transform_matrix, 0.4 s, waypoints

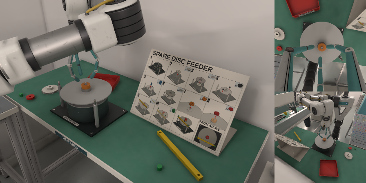R 479 -54 183, 0 1 -100, -36 -93 -1, 51, tips 0 -32 199, 28 16 199, -28 16 199. Base. Camera -65 -774 627, 67 53 -51, 62 -78 0
matrix: 0.932 -0.363 0.001 0.479 -0.363 -0.932 0.007 -0.054 -0.002 -0.006 -1.000 0.183; gripper: 0.051; thumb: 0.000 -0.032 0.199; index: 0.028 0.016 0.199; middle: -0.028 0.016 0.199
base: 0.000 0.000 0.000

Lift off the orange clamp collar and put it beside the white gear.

matrix: 0.912 -0.410 0.000 0.481 -0.410 -0.912 -0.003 -0.059 0.001 0.003 -1.000 0.143; gripper: 0.042; thumb: 0.000 -0.025 0.199; index: 0.022 0.013 0.199; middle: -0.022 0.012 0.199
